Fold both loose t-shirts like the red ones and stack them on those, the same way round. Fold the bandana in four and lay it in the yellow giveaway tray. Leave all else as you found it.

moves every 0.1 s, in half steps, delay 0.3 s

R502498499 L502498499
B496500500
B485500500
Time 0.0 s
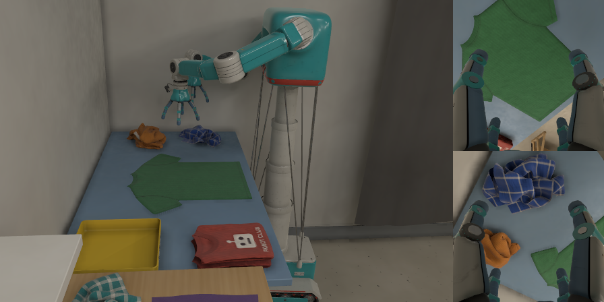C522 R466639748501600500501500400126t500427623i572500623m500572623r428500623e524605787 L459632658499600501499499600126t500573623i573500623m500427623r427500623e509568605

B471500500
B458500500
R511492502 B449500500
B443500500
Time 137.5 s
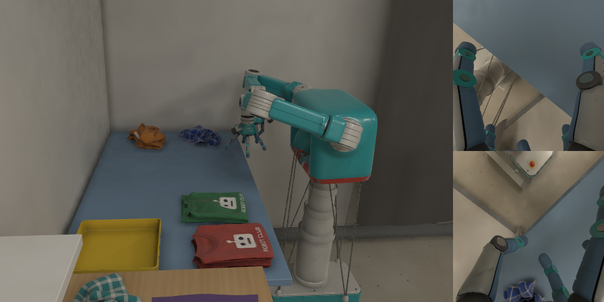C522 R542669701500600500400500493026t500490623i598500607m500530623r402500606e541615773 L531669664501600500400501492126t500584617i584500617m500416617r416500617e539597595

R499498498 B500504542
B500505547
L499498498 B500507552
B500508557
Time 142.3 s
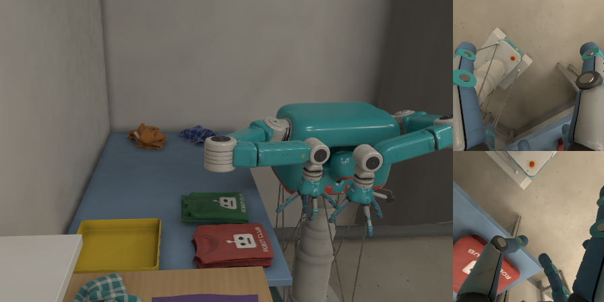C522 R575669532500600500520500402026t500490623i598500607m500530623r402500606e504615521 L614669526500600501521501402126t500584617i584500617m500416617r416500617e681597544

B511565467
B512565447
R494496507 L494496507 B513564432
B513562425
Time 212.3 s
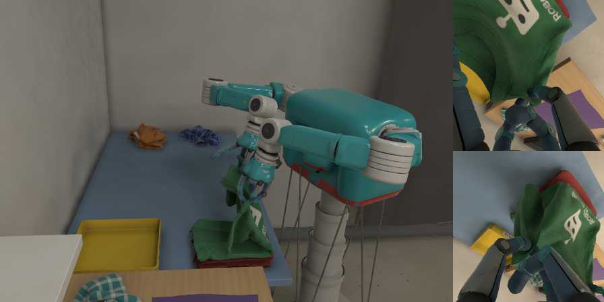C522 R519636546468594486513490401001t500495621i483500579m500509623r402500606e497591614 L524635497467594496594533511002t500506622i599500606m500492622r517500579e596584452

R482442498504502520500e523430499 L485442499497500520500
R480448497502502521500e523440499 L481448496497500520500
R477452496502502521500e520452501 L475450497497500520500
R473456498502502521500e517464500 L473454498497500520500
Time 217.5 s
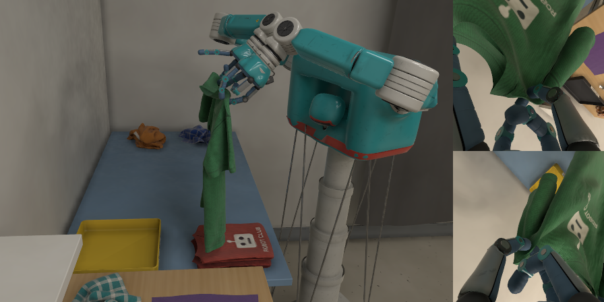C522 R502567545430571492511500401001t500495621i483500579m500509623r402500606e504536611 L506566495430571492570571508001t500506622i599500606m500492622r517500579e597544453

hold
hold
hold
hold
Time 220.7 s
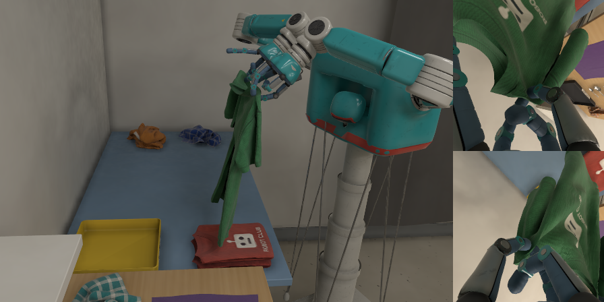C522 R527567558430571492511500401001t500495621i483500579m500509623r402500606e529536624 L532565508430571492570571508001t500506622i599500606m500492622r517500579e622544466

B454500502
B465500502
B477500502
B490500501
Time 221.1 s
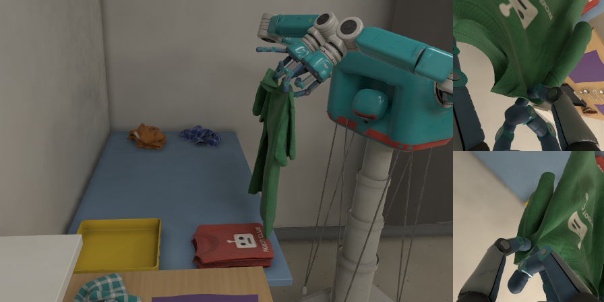C522 R547566568430571492511500401001t500495621i483500579m500509623r402500606e546536633 L551565518430570492570571508001t500506622i599500606m500492622r517500579e639544474

B498500497
B500500491
B500500481
B501499471
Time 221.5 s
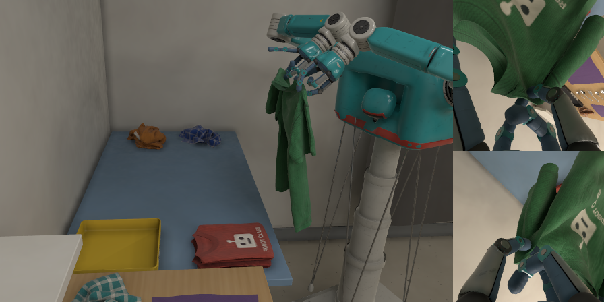C522 R553567571430571492512500401001t500495621i483500579m500509623r402500606e555536638 L558566521430571492570571508001t500506622i599500606m500492622r517500579e648544479

R505494507 B501499464
L499498503 B500497460
B500496455
B501495448
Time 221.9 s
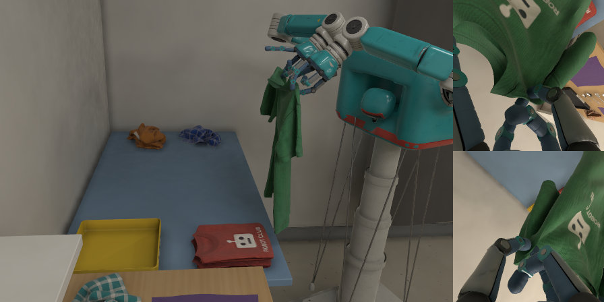C522 R552567576429571496506500400001t500495621i483500579m500509623r402500606e556536642 L554565527429571496570571504001t500506622i599500606m500492622r517500579e643544479

L501496502 B501493444
L499498503 B500491441
B499489437
R501498502 B499487432
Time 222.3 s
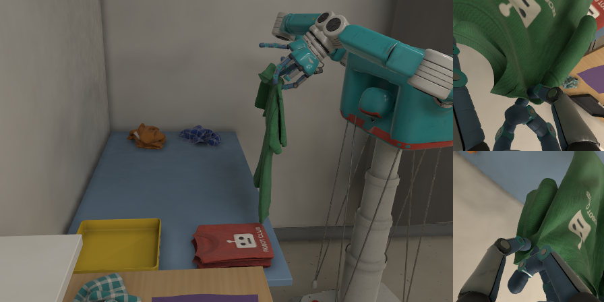C522 R547567594430571507489500401001t500495621i483500579m500509623r402500606e564536659 L541566544430571508570571493001t500506622i599500606m500492622r517500579e620544483

R501498502 B499485429
L499498503500502500500 B499482426
B499479425
B500477424
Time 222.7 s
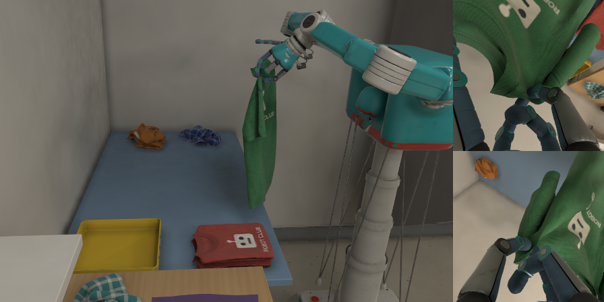C522 R547567616433571522469500405000t500495621i483500579m500509623r402500606e576536676 L530566569433571522567571478001t500506622i599500606m500492622r517500579e594544493

B500474422
L501498502 B501471420
R501498502 B502468417
B504466418
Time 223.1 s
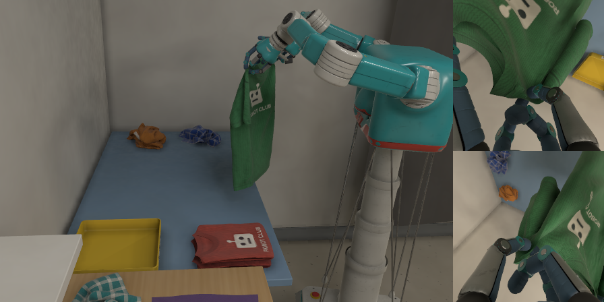C522 R550567637439571535450500413000t500495621i483500579m500509623r402500606e589536688 L524566595439571536561571464001t500506622i599500606m500492622r517500579e575544505

B506463424
B506460435
B505458442
B505455448
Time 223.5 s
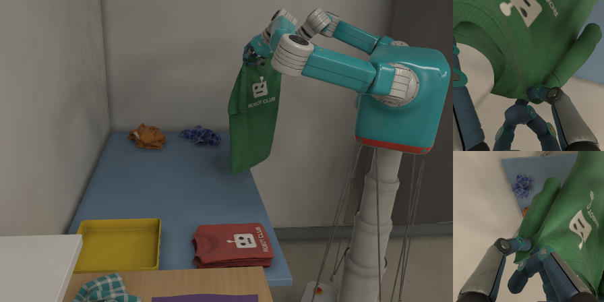C522 R563567668452571552426500433000t500495621i483500579m500509623r402500606e618537705 L526566635453571553547571447001t500506622i599500606m500492622r517500579e544544537

B505452452
B504450455
L500498500 B504448458
B503446465
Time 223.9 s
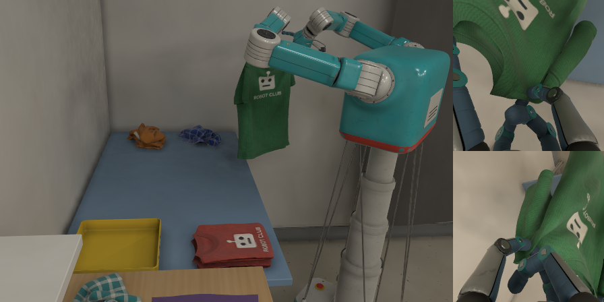C522 R575567685463571560414500448000t500495621i483500579m500509623r402500606e634537710 L532565660464571561536571439001t500506622i599500606m500492622r517500579e531544557

B503444470
B502442473
B501440478
R500498500 L499498498 B501438487
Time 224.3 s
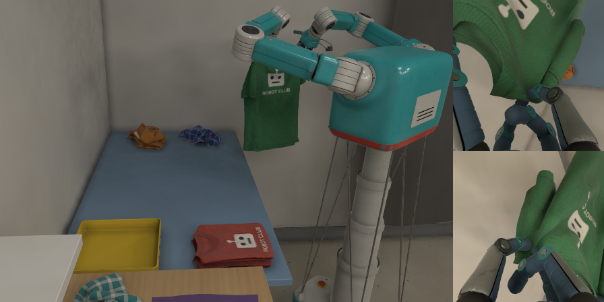C522 R589567700476571566406500466000t500495621i483500579m500509623r402500606e654537713 L541566684477571567523571433000t500506622i599500606m500492622r517500579e520544587

R500496494 B500437488
B500436498
B499435502
hold
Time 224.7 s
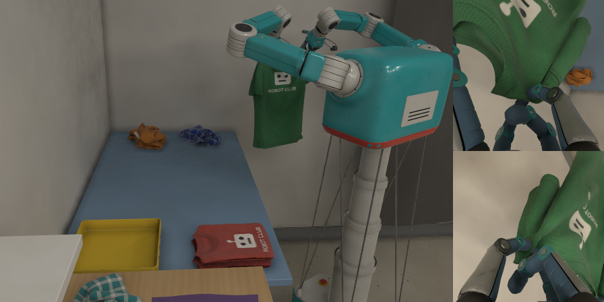C522 R596567707483571568403500476000t500495621i483500579m500509623r402500606e663536713 L548566695484571569517571431000t500506622i599500606m500492622r517500579e517544600

B499435507
B502435512
L502498499500498500500 B505435525
L498498501 B508435544
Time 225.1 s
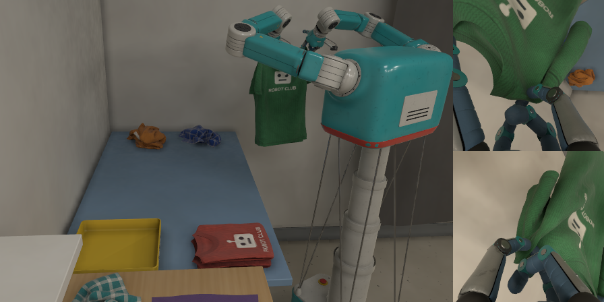C522 R596567707483571568403500476000t500495621i483500579m500509623r402500606e663536714 L547566696484571569517571431000t500506622i599500606m500492622r517500579e517544601

R497498497 L497498497 B510436560
B513437572
L500496494 B515440579
R498498501 B516442586
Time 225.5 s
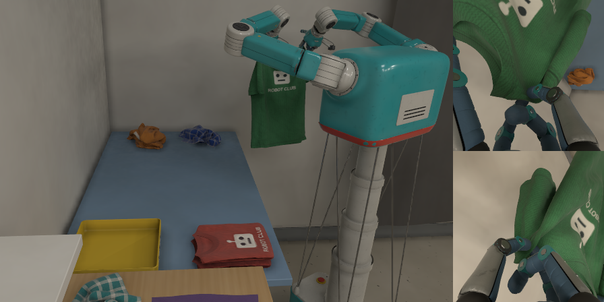C522 R590567709480571568404500472000t500495621i483500579m500509623r402500606e657536718 L542566696480571568520571432000t500506622i599500606m500492622r517500579e515544600

B519445594
B521447599
R499498498 B523451602
L499498498 B524455606
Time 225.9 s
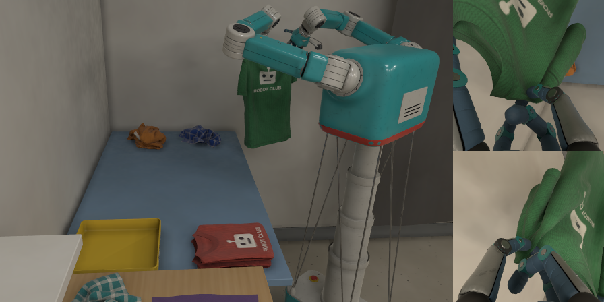C522 R571567704469571563410500457000t500495621i483500579m500509623r402500606e635536723 L526566683470571564531571436000t500506622i599500606m500492622r517500579e515544584

R497498499 B525458609
B526461610
R501496497500498500500 B528465609
R500498500 B529469610
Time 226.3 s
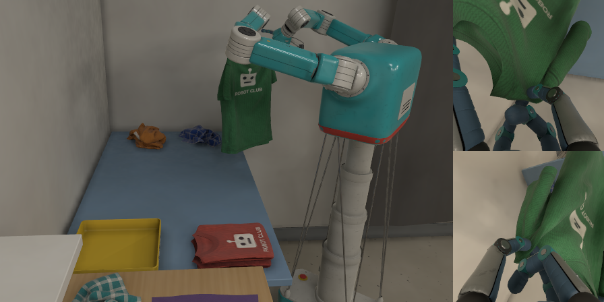C522 R550567694458571556420500440000t500496621i483500579m500509623r402500606e613536726 L509566664458571557543571444000t500506622i599500606m500492622r517500579e518544568

B528472609
B528475606
B528478601
L500498500 B527482596
